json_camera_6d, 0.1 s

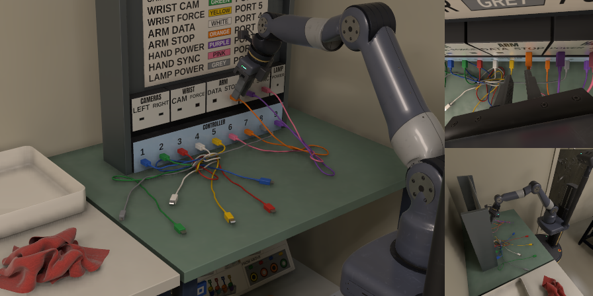R 48 -152 1866, -38 71 59, 57 -32 76, 24. Base. Camera 795, 2 -91 -40
{"arm": {"position": [0.048, -0.152, 1.866], "rotation": [-0.727, -0.626, 0.282, 0.570, -0.320, 0.757], "gripper": 0.024}, "base": [0.000, 0.000, 0.000]}

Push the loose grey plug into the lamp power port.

{"arm": {"position": [0.013, -0.124, 1.830], "rotation": [-0.818, -0.562, 0.121, 0.377, -0.365, 0.851], "gripper": 0.024}, "base": [0.000, 0.000, 0.000]}
